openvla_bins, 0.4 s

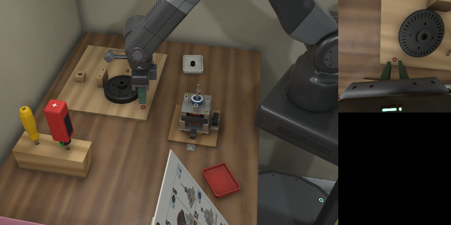R -81 -48 1157, 0 71 70, -1 -70 71, 20. Camera 1633, 1 -71 -70

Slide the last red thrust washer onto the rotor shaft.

128 143 143 128 140 140 46
